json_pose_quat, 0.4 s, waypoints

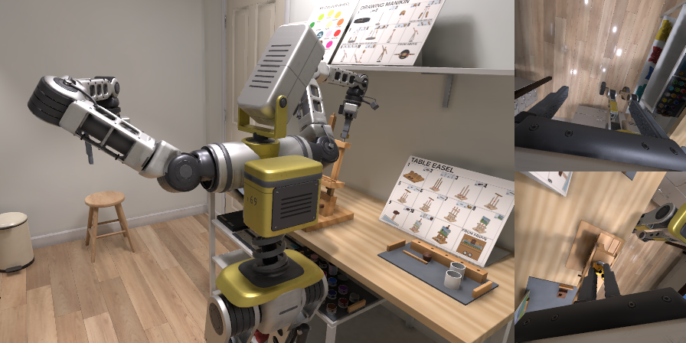R 248 -527 355, 0 21 -98, -62 76 17, 13. L 382 315 329, 0 0 -100, 0 -100 0, 110. Base. Camera -727 494 612, 81 -51 -29, -53 -85 3
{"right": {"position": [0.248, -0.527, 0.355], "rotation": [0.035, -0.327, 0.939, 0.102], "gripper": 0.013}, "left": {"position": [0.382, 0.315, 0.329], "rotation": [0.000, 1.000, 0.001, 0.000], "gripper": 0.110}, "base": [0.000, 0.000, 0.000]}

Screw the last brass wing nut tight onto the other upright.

{"right": {"position": [0.248, -0.526, 0.347], "gripper": 0.000}}
